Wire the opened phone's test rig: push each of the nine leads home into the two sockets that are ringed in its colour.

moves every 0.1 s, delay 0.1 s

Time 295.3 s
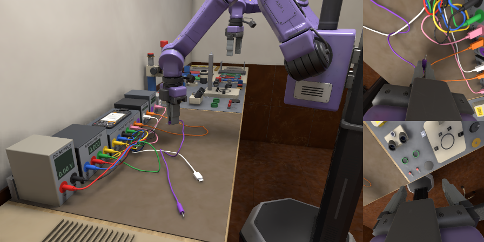C521 R564540578500600500554500584094e643484605 L490583471500600499456501590009e550470464

L484500584501536500500
L484500584501536500500
L484500583501536500500
L482500580501534500500
L480500573501531501500
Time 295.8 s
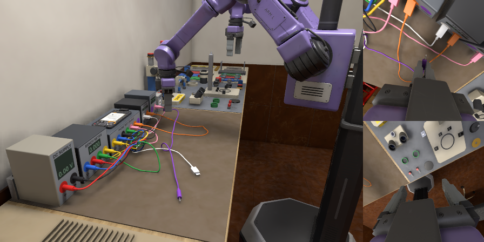C521 R564540578500600500554500584094e643484605 L485583500501600499499501600009e545479474

L478503557501523501500
L478508539501515501500
L483517521501508500500
L489525510
L495525503
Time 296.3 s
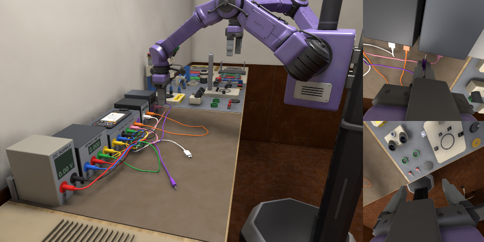C521 R564540578500600500554500584094e643484605 L477586519500600500525500597009e539491480

L498520501
L499511500
hold
hold
hold
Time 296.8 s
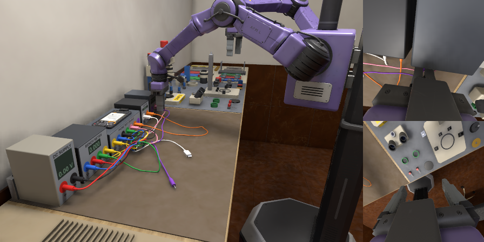C521 R564540578500600500554500584094e643484605 L477593520500600500526500597009e537494481

L497500501
L494500501
L492500502
L491500502
L493500502500500501500
hold
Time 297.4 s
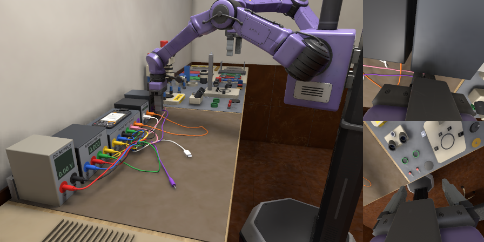C521 R564540578500600500554500584094e643484605 L474593520500600500526500597009e536496481

hold
hold
hold
L496500501
L493500502
L488500503
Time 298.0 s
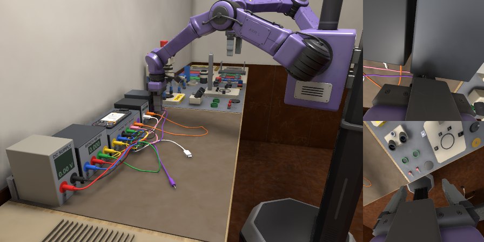C521 R564540578500600500554500584094e643484605 L474593520500600500526500597009e536497482

L483500504
L484500504
L484500504
hold
L489500503
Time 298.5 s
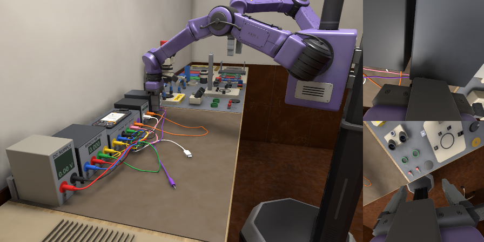C521 R565540578500600500554500584094e643484605 L471593521502600499526500597009e534501482

L492500502
L495500501
L498500501
L501500500
hold
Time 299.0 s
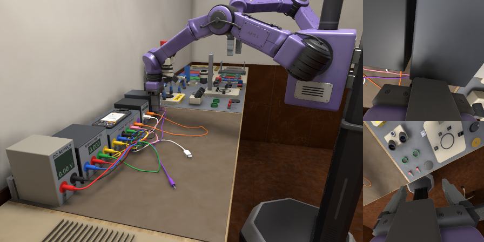C521 R564540578500600500554500584094e643484605 L471593521500600500526500597009e534499482

L501500500
hold
hold
hold
L501500499500500500510
L501500499500500500508
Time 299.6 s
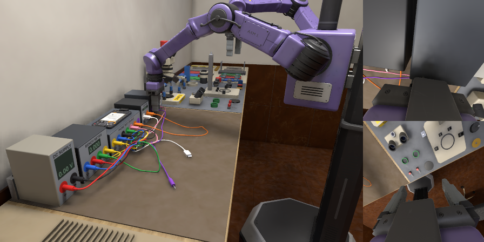C521 R564540578500600500554500584094e643484605 L471593521499600500526500597009e535498482

hold
L500499500
L500497500
L500494500
L503487499
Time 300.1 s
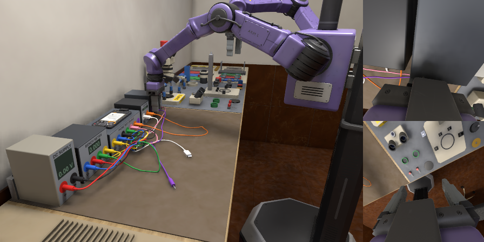C521 R564540578500600500554500584094e643484605 L472592521500600500526500597017e535498481

L508478498
L512473490500496500500
L517476478500490500500
L517484461500481499506
L516492444500472499500
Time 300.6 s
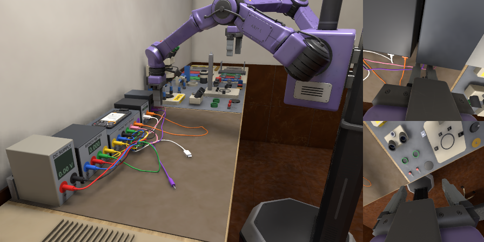C521 R564540578500600500554500584094e643484605 L475584517499600500520500598017e540488478

L513497430500465499500
L512499423499460499500
L512499419499458499500
L512500419500457499500
L512500418500458500500
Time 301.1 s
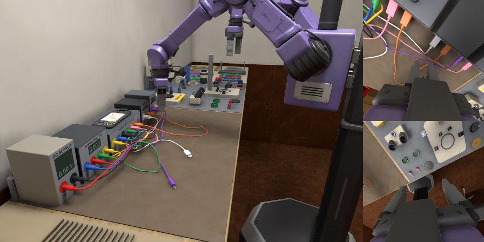C521 R564540578500600500554500584094e643484605 L480583490500600500472500596023e545476469

L512500418500458500500
L512500418499458500500
L512500419499458499500
L512500419500458499500
L512500419500458499500
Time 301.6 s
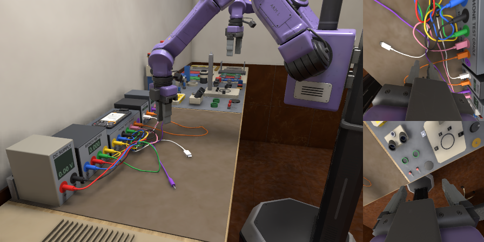C521 R564540578500600500554500584094e643484605 L485583457500600500424500565023e547471459

L512500419500457500500
L512500419499457500500
L511500419499458500500
L512502419499458500500
L511505422500459500500
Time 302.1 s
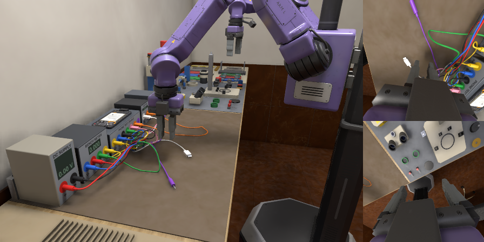C521 R564540578500600500554500584094e643484605 L489583425500600501401500512023e545471448

L511510426500462500500
L508511439500469500500
L506510457499478500500
L503506475499487500500
hold
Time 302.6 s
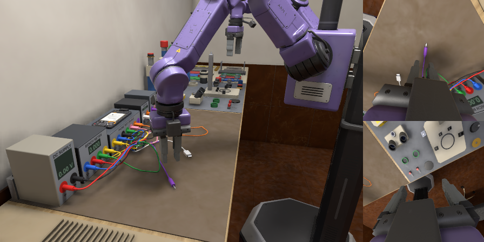C521 R564540578500600500554500584094e643484605 L492587400500600502405500467023e540475439

L501501496
hold
hold
hold
L499505501500500500495
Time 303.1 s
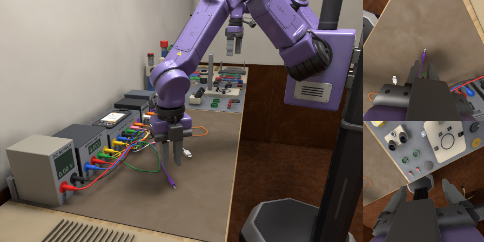C521 R564540578500600500554500584094e643484605 L493587399500600501407500464023e540476439

L499512502
L499527503499500500500
L499539503
L499539503
L499530501
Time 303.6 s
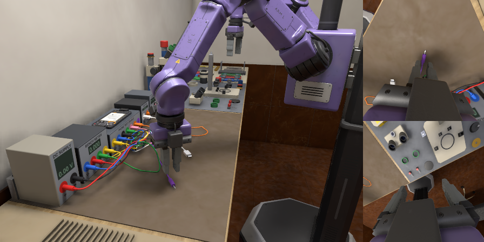C521 R564540578500600500554500584094e643484605 L492597400500600500407500464018e535481437

L500517501
hold
hold
hold
hold
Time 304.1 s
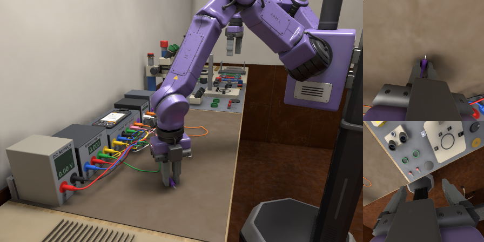C521 R564540578500600500554500584094e643484605 L492602400500600500407500464018e534483436

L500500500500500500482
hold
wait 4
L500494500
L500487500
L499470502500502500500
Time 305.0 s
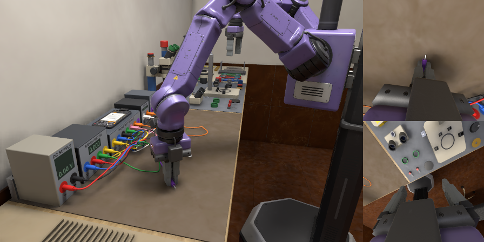C521 R564540578500600500554500584094e643484605 L492600400500600500407500464009e534482436

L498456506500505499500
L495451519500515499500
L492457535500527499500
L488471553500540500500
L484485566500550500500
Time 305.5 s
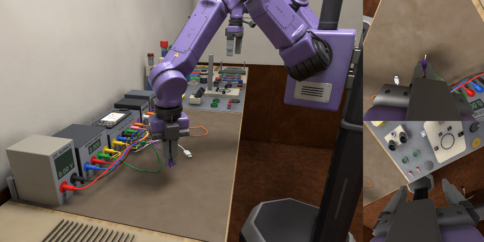C521 R564540578500600500554500584094e643484605 L491586406500600500402500482010e542474443

L482494573500556500500
L481499576500558500500
L481500577500559500500
L481500577501559500500
L482500577501559500500
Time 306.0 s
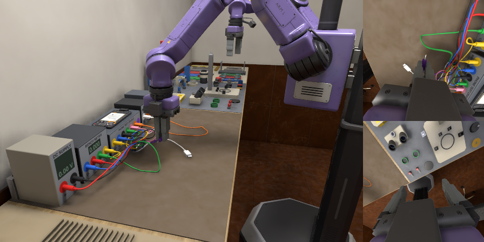C521 R564540578500600500554500584094e643484605 L483583435500600499416500555009e544472450

L481499577501558500500
L481499577500558500500
L481499577500558500500
L479500574500556500500
L477501569501551500500
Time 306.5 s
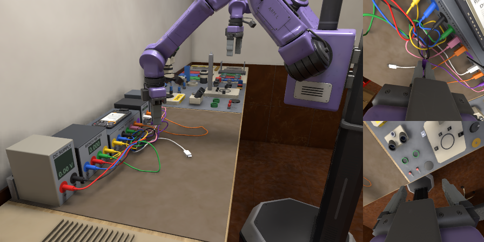C521 R564540578500600500554500584094e643484605 L476583465500600499481501598009e540476456

L476504554501538500500
L477508537501525500500
L483518520501513500500
L489525509
L495525503
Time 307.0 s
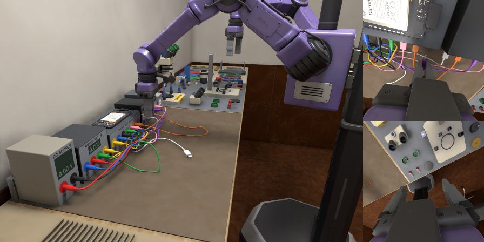C521 R564540578500600500554500584094e643484605 L468588483500600500526500597009e533486460

L498520501
hold
hold
hold
hold
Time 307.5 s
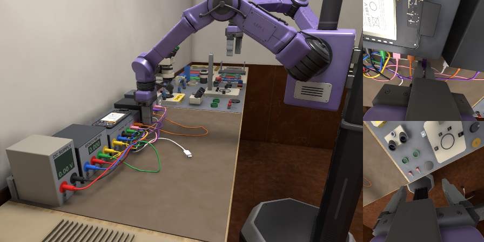C521 R564540578500600500554500584094e643484605 L467593484500600500526500597009e531489461

hold
L497500500
L494500501
L491500502
L490500502
L493500502
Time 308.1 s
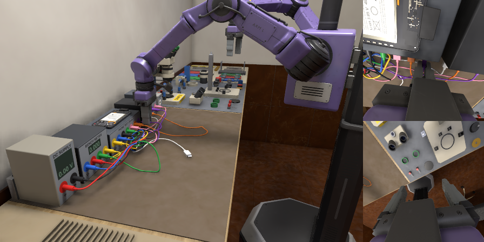C521 R564540578500600500554500584094e643484605 L465593484500600500526500597009e530490461

hold
hold
hold
L496500501
L493500502
L488500503
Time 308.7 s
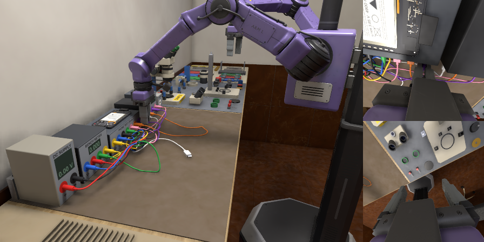C521 R564540578500600500554500584094e643484605 L464593484501600500526500597009e530491461

L483500504
L484500504
L484501504
hold
L489501503
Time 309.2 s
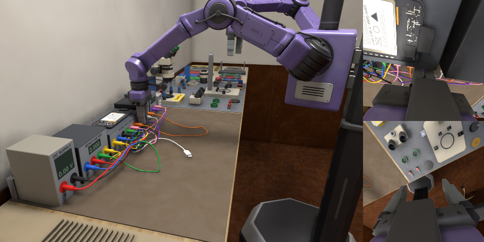C521 R565540578500600500554500584094e643484605 L462592485503600499526500597009e528495462

L492501502
L495501501
L498500500
L501500500
L501500500
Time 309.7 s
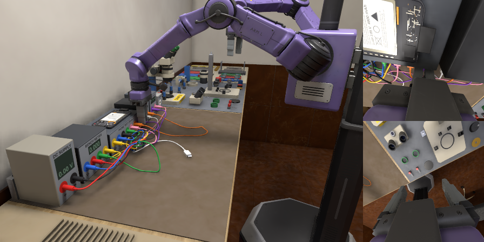C521 R564540578500600500554500584094e643484605 L462593485501600500526500597009e529493462

hold
hold
hold
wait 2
L501500500500500500510
L501500500500500500508
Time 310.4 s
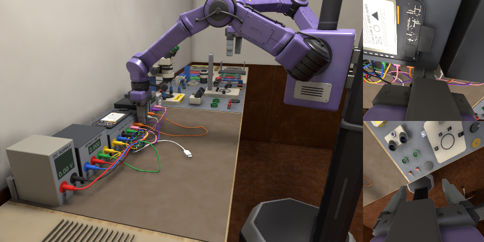C521 R564540578500600500554500584094e643484605 L462593485500600500526500597011e529493462

hold
hold
L500498500
L500494500
L503487499
L508477497
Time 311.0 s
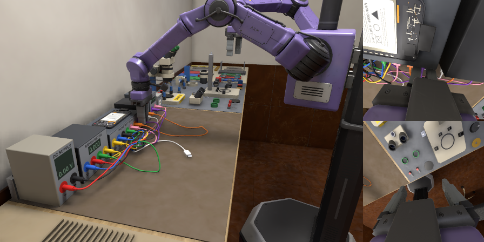C521 R564540578500600500554500584094e643484605 L462592485500600500526500597017e530492461

L514474493500495500500
L520476488500488500500
L526484481499477500512
L529492473499465500500
L531497467500455500500
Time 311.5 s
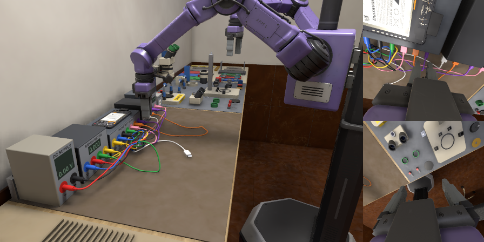C521 R564540578500600500554500584094e643484605 L469584481500600500512500599029e537481460

L532499463500449500500
L532499462500446499500
L532499462500446499500
L532499462500446499500
L532500462500446500500
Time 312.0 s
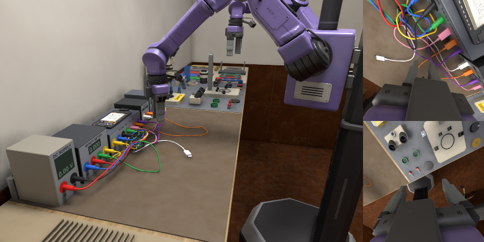C521 R564540578500600500554500584094e643484605 L481583467500600500445500584029e545473460

L532500461500446500500
L532500461500445500500
L532501462500445500500
L533502462500446499500
L531505464500448499500
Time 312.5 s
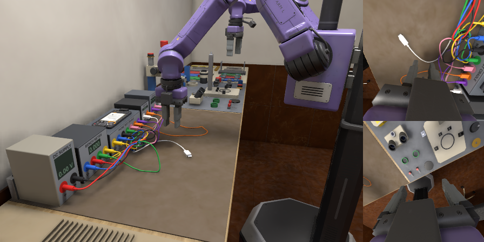C521 R564540578500600500554500584094e643484605 L494583451500600501403500524029e552468462

L529510466500452499500
L523512472500460500500
L516511480500472500500
L509507488500484500500
L505503495
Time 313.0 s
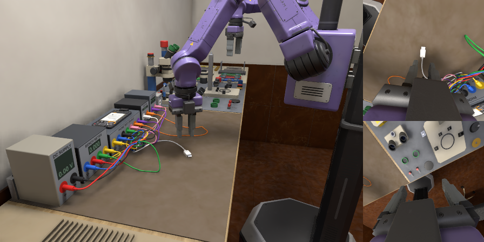C521 R564540578500600500554500584094e643484605 L503587440500600501406500467029e553468462

hold
hold
L500500500
hold
L500501500499500500495
L499506501
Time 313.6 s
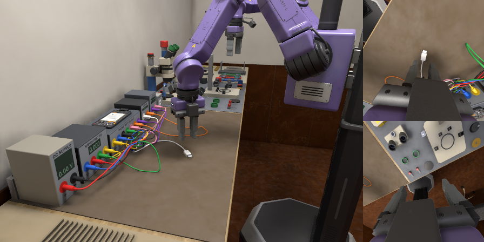C521 R564540578500600500554500584094e643484605 L504587439500600501407500464029e552468462

L499513503
L499527504500499500500
L499538504
L499538502
L499530501
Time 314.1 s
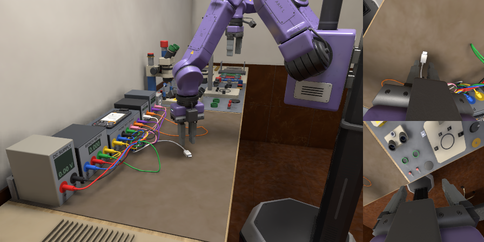C521 R564540578500600500554500584094e643484605 L504597440500600500407500463024e545473461

L500517500
hold
hold
hold
hold
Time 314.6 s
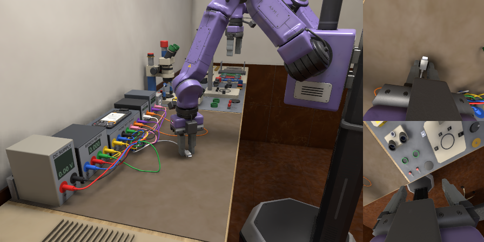C521 R564540578500600500554500584094e643484605 L504602440500600500407500463024e542475460

L500500500500500500476
hold
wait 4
L500495500
L500487501
L499470502500502500500
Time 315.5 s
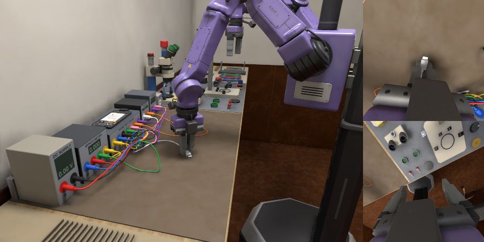C521 R564540578500600500554500584094e643484605 L504601440500600500407500463016e543474460

L499456507500505500500
L498451520499515500500
L497456536499527499500
L495471554499540499500
L492484567500550499500
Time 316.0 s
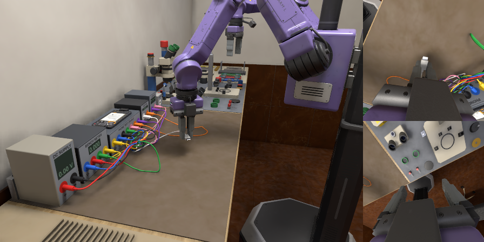C521 R564540578500600500554500584094e643484605 L503586447500600499402500480016e556467466

L491495575500556500500
L491499578500559500500
L491500579500559500500
L492500579500559500500
L491500579501559500500
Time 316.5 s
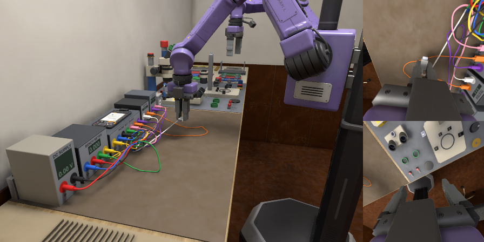C521 R564540578500600500554500584094e643484605 L499583479500600498420501560016e558468472

L492500579501560500500
L491502579501559500500e487517516
L492506579501559500500
L492512575501556501500
L493517569501551501500
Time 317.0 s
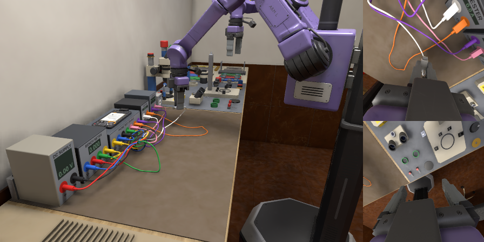C521 R564540578500600500554500584094e643484605 L496584507499600499481501598016e553476479

L494517552501539501500
L496514534501526500500
L498508517
L499504507
hold
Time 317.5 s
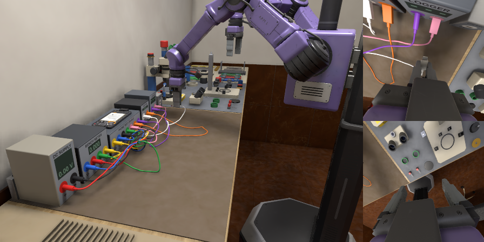C521 R564540578500600500554500584094e643484605 L495590524499600500525500597016e548483483

hold
hold
L501500504500500500500
L502500511
L500500527
L495500541
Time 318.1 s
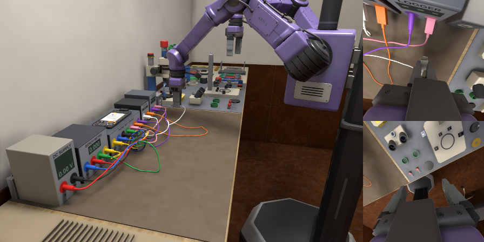C521 R564540578500600500554500584094e643484605 L495590527499600500526500597016e548484485

L480502551
L466505553
L463507541
L469509525
L481507511
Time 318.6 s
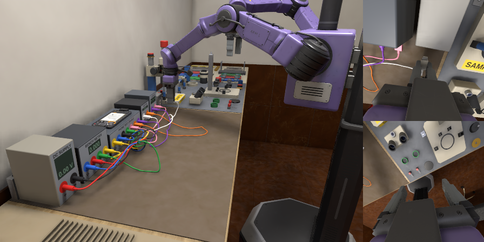C521 R564540578500600500554500584094e643484605 L484592545499600500526500597016e541503493

L490504503
hold
L499501500
hold
hold
hold
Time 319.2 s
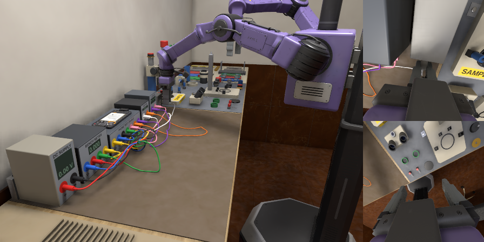C521 R564540578500600500554500584094e643484605 L482593546499600500526500597016e540506493

L497500500
L494500501
L491500502
L491500502
L493500501
hold
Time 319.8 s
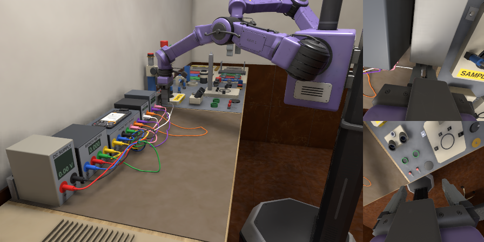C521 R564540578500600500554500584094e643484605 L480593547499600500526500597016e539510493

L496500501500500501500
hold
hold
L496500501
L493500502
L489500503
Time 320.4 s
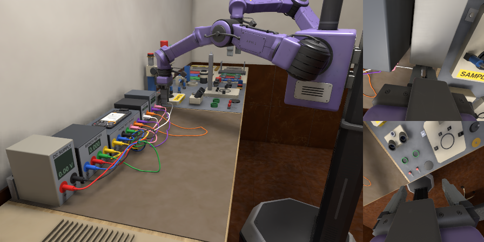C521 R564540578500600500554500584094e643484605 L480593547499600500526500597016e538511493

L486500504
L485500504
hold
hold
hold
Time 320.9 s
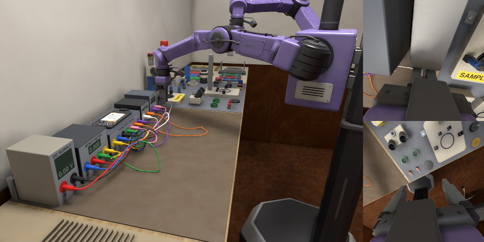C521 R565540577500600500554500584094e643484605 L478592547500600499526501597016e537517493

L491501502
L495501501
L498501501
L500501500
L501500500
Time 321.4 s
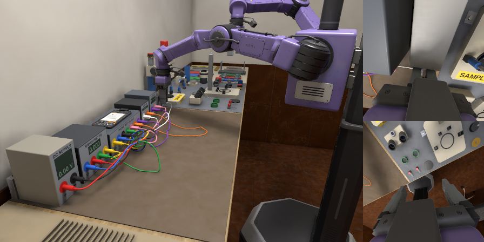C521 R564540578500600500554500584094e643484605 L478593547499600500526500597016e538513493

hold
hold
hold
hold
hold
L500500499500500500510
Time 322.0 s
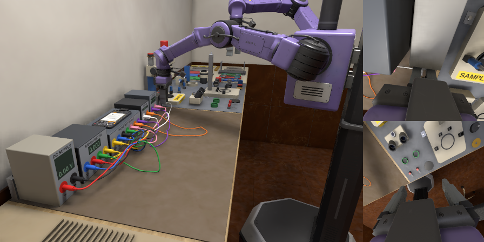C521 R564540578500600500554500584094e643484605 L478593547498600500526500597016e538511493

L500500499500500500509
hold
hold
L500499500
L501495500
L502487500
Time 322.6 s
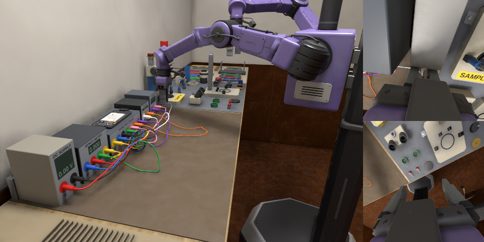C521 R564540578500600500554500584094e643484605 L478593547498600500526500597025e538511493

L506468499
L511449498
L522435494500500502500
L534432491501500504540
L547445488502500507540
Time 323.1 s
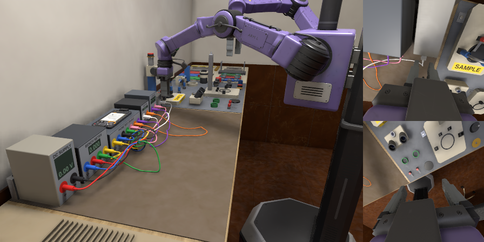C521 R564540578500600500554500584094e643484605 L484574546496600501526500597046e544494490

L556462485503500510540e554428480
L558481484502500511529e553441479
L554492485502500511500e545454478
L541498488502500508500e531470483
L526500492e518482487
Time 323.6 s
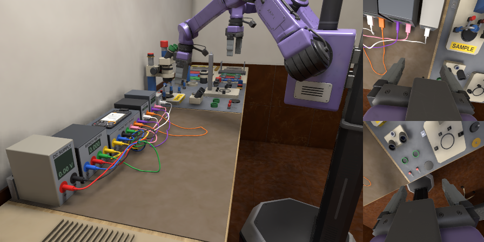C521 R564540578500600500554500584094e643484605 L503565541483598504526500597094e563471483

L513501496e507492493
Le502497497
hold
hold
hold
